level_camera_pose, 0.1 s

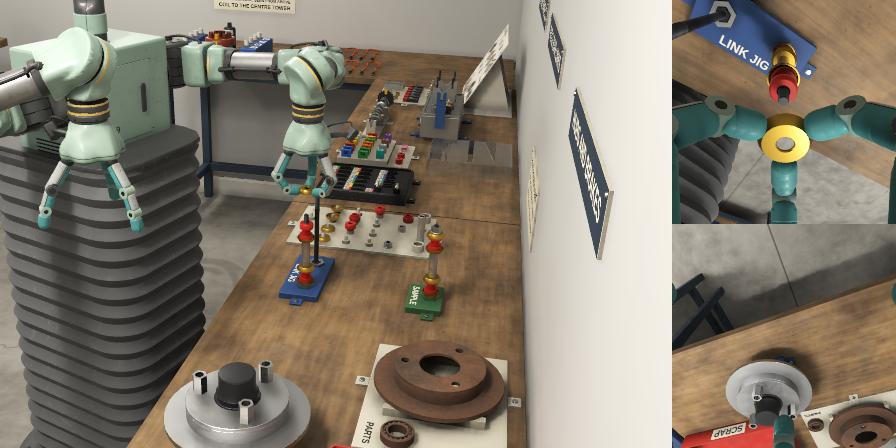R -356 493 1137, 0 100 0, 88 0 47, 142, tips 0 -82 147, 71 41 147, -71 41 147. L -40 569 1424, 0 100 0, 78 0 -63, 28, tips 0 23 131, 19 -10 131, -19 -11 130. Base. Camera 776, 1 40 91, 100 -3 0
R411623534500600500588500547142t500500500i500500500m500500500 L490642606500600500578500437028t500500500i500500500m500500500 B500500500

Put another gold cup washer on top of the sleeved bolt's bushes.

L490646606500600500578500437013t500490495i485508490m514508491
